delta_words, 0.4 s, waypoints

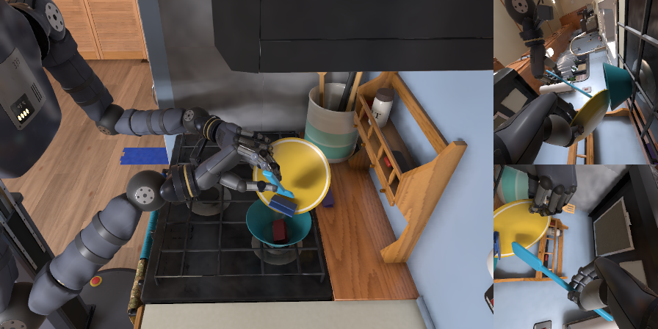R 46 448 461, 92 22 -32, 39 -50 78, 2, tips 15 37 125, 22 55 125, 4 54 125, -12 51 120, -27 50 109. L 45 545 640, 96 24 -16, 5 41 91, 0, tips 17 -39 124, 21 -53 125, 2 -52 124, -12 -52 119, -27 -51 109. Camera 711, 0 66 75, 100 0 0

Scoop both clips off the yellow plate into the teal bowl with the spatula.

R left 8 down 6 near 18 tipaway 0 close 2t498534483i497479489m501496498r501492496l500500500 L right 0 tipaway 0t499471486i499516492m502508495r500502499l500500500
